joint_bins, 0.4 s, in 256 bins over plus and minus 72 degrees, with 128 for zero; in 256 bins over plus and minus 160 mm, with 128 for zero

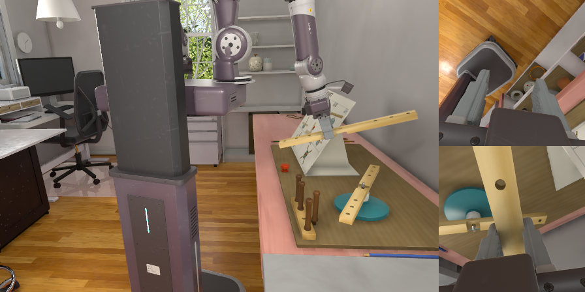R joints 80 -6 71 105 -34 -12 -135, 136 -478 219, 17 -31 -93, 98 1 17, 29. L joints 0 30 4 112 1 33 39, 441 188 313, 1 -1 -100, 65 -76 1, 56. Torso joints 821. Base. Camera -829 -474 472, 89 34 -30, 35 -94 -4

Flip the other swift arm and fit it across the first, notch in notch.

131 175 98 111 142 146 123 57 128 129 127 127 127 130 128 152 128 128 128 128
